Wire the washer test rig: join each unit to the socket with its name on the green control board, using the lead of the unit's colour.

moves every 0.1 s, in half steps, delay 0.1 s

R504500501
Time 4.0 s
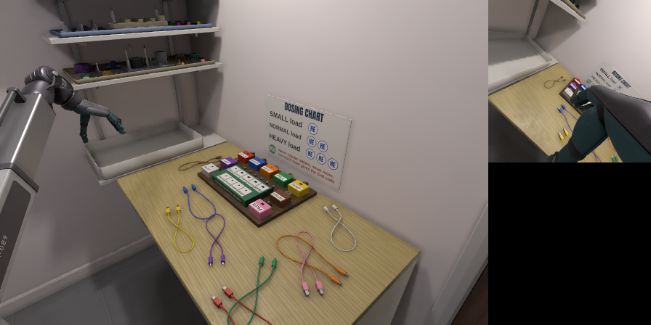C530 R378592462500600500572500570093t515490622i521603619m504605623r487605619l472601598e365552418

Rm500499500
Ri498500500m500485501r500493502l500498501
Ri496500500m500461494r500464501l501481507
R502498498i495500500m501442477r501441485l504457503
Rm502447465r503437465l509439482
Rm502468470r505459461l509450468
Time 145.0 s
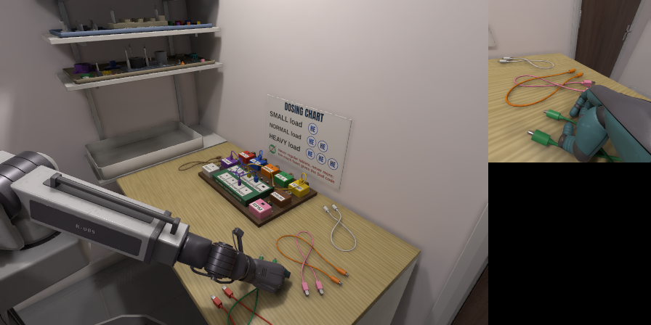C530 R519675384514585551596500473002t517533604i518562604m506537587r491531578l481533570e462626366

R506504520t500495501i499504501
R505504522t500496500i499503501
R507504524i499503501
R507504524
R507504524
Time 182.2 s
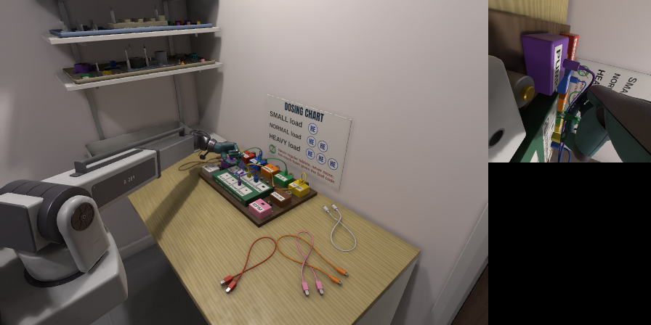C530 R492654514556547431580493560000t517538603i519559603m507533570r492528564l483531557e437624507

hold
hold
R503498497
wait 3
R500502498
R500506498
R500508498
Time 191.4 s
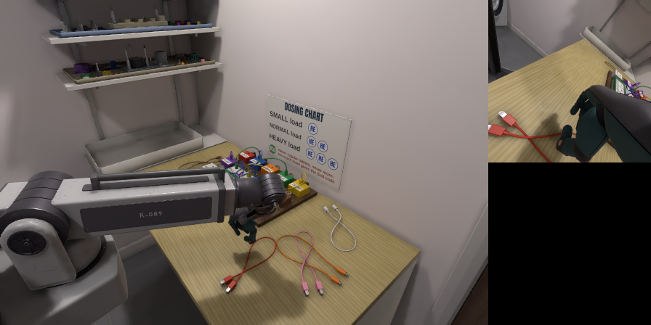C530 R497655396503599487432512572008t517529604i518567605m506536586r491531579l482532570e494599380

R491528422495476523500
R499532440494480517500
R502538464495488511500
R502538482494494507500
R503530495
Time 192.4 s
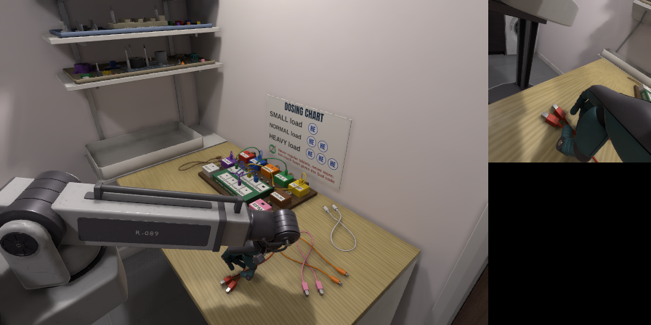C530 R493667378488598483418500557008t517529604i518567605m506536586r491531579l482532570e501613370

hold
R502502502
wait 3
R494502490t500503500i500497499
R486506480t500503499i500496498r500500499
R479508468t502514494i503485492m500499497r500499496l501500498
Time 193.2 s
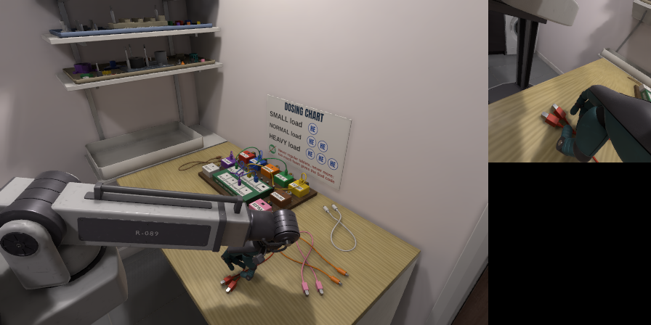C530 R493667377488598483418500557007t517529604i518567605m506536586r491531579l482532570e500613369

R476510464t500501500i500498500m500500501r500500499l501501500
R477512464t501505498i501495498m500499500r500500499l501500500
R482516473t499495502i499506504m500501502r500500501l500501502
R491522486t499497502
R497524495
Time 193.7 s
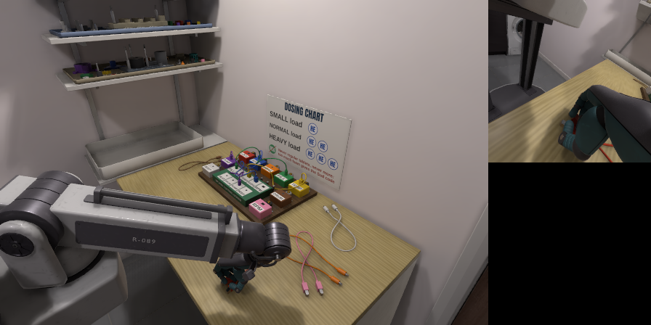C530 R487670369488598483418500557000t518536602i519559602m506536586r491531578l482532570e494615362

R502522502
R499518504t500498501i499502501
R497510505t500495501i499505501
R495502505t500492501i499509501
R494502507500502500500t499491501i498512500
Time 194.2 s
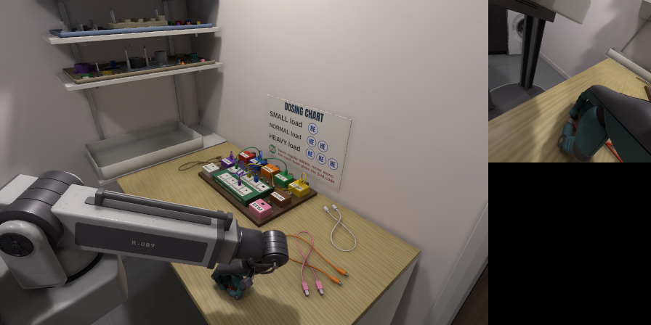C530 R486675368488598483418500557004t517531604i518563605m506537587r491531579l482533570e494619362

R494502507i498510500
R496500507t500497499i499507499m500500501
R496500507t500499499i499504500
R499494506i500499500
R501486504i501496500
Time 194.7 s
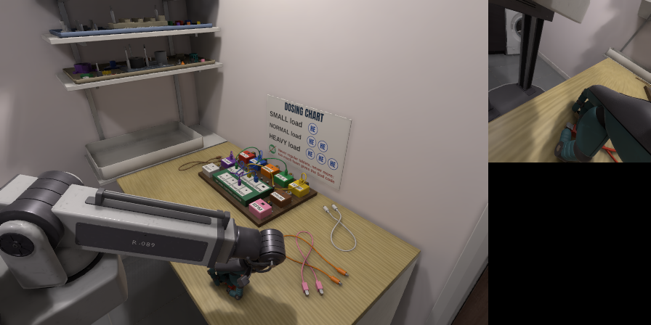C530 R484675370488598483418500558019t517523604i516577605m506536587r491531579l482533570e492619363

R505478505
R509476506t500501500i500499500
R518480510t501505500i500497500
R526486512i500495500
R524492512
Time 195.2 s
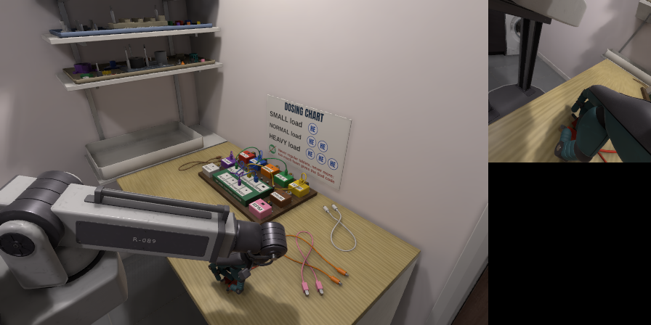C530 R486670371488598483418500558016t517524604i517574605m506536587r491531579l482533570e493615364

R518496510t500502500i500495500
R511498507
R505498503t500501500
Rt500505498i501492497m500499498r500500498l501500499
Rt500498500i500499500m500500499r500500499l501500500
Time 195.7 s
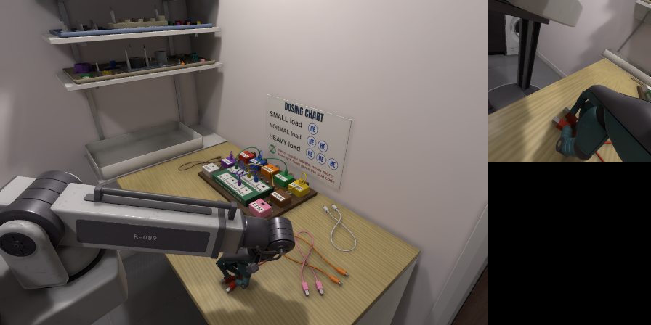C530 R490669373488598483418500558009t518528604i518567605m506536587r491531579l482533570e497614366

Rt500500499i500498499
Rt500499501i499503501m500501501l500500501
Rm500500501
R504504501500502500500
R506510499500504500500
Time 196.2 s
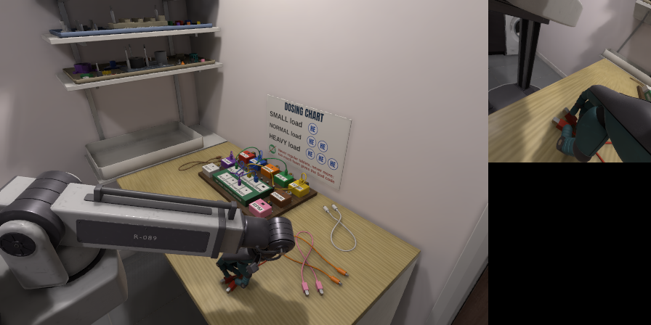C530 R490669373488598483418500558007t518529604i518566605m506536587r491531578l482532570e497614366

R506516499500504498500
R504520499502504498500
R502522498
R502520500500502500500
R503516503
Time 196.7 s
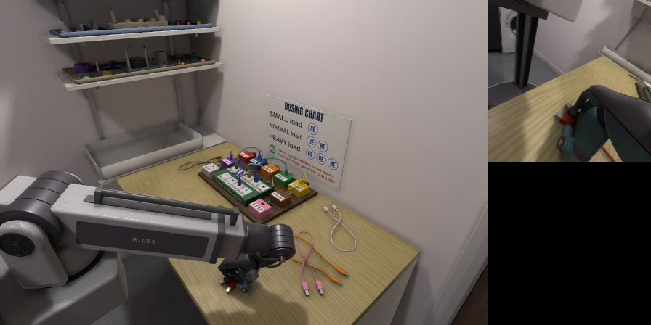C530 R491673372488598485420500560005t518530604i518564603m506536587r491531578l481532570e498617364

R503514503t500502500i499501503
R500508502t500503499i500499501m500500499
R497504503t501509497i501493498m500499497r500499497l501500498
Rt501514493i502488494m500498496r500499496l502499496
R500504502t502520489i503483489m500498496r500499496
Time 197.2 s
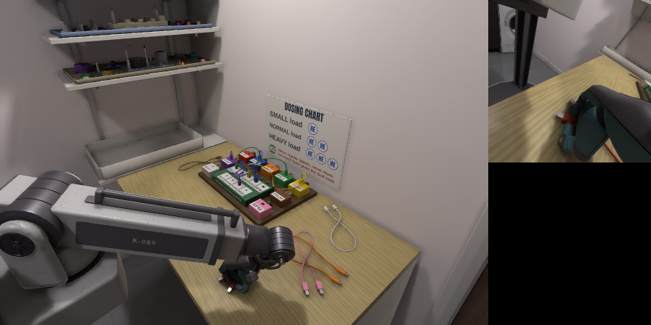C530 R490675373488598485420500561000t518534603i519560602m506536585r491531577l482532569e498619364

Rt502520489i503484490m500498496r500499496l502499496
Rt502520488i503483490m500498496r500499496l502500496
R500500502t502520487i503483489m500499496r500499496l501499496
R500498502m500499496r500499496l501499496
R502492502m500499496r500499496l500499496
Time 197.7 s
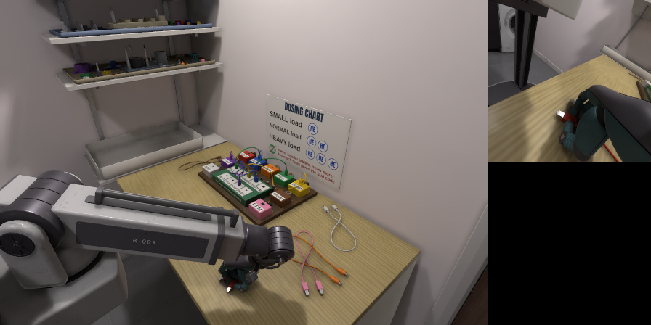C530 R490675373488598484420500561000t518536604i519559603m507533579r492530572l484531562e497619364

R502482500t502518487i503484489m500499496r500499496
R502472500t502514491i503488493m500499496r500499496l500500497
R502464500t501509494i501492496m500499496r500500496l501500497
R502464502t501508494i501493496m500499496r500500496l501501498
R500474502m500500497r500500496
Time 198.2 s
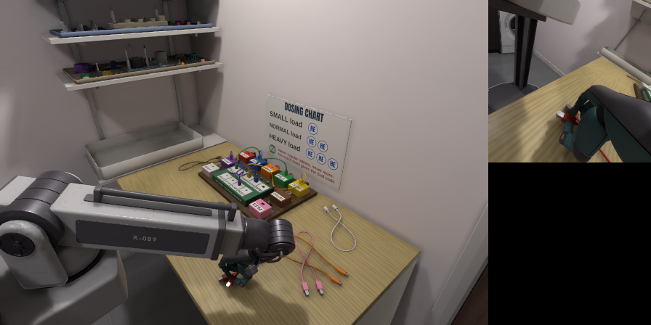C530 R490668373488598485420500561000t518536604i519559603m507531573r492528567l483530557e497614364

R500484500l500501500
R502492500
Rt501508495m500501499r500501498
hold
hold
R506498512500504498500t502513492i503488493
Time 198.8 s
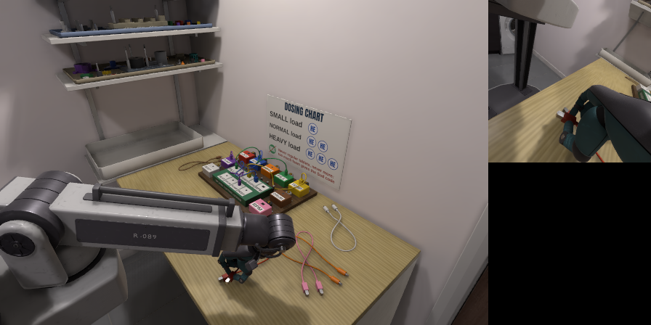C530 R490665373488598484420500561000t518536604i519560603m507532570r492529564l483531556e497611364

R511492525499508494500t502514491i503486492
R518484545499514487500t502516490i503485491
R525480563500520484500i501485491
R532478577501524480500t502518489i503484490
R536476584501524478500t503521485i504481487
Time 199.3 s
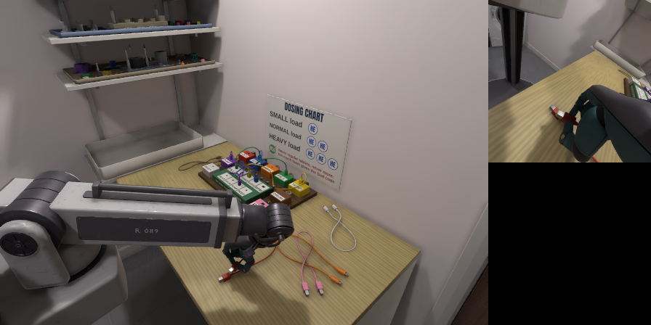C530 R494662381495599484427507568000t518536604i519559603m507532570r492529564l483531556e496607369

R537474589499526477500t503524482i505479484
R535474590499526477500t504527479i506477481
R530476593501526476500t505529475i507475477
R526476594501526476500t505531472i507473474
R521474595501526478500t505531471
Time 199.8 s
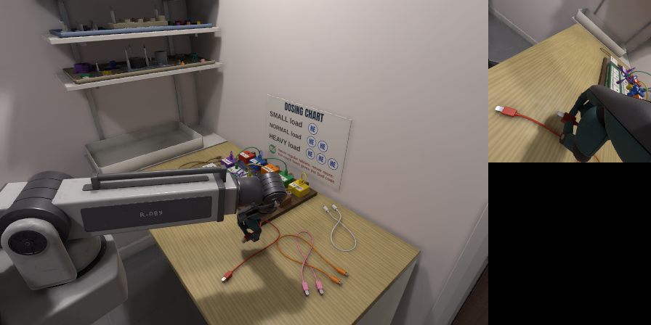C530 R504656404511598482447521582000t518536604i519559603m507532570r492529564l483531556e493598384

R517474596501526478500
R509476596501526476500
R502476597501526476500
R495476593501526478500
R490474590499526477500
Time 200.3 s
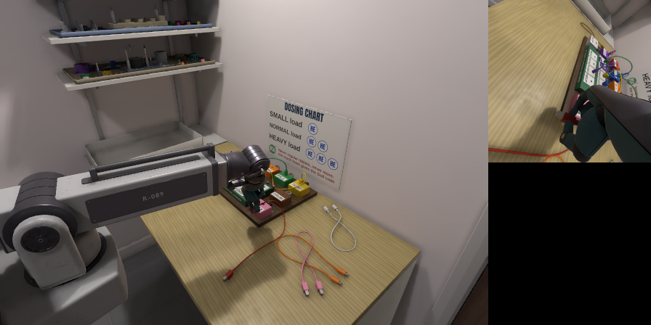C530 R508649428526594477473530591000t518537604i519559603m507532570r492529564l483531556e485592403

R482474586500526475500
R477476581501526476500
R473476574501524476500
R469476565501524478500
R467476556499524477500t505530473i507474476
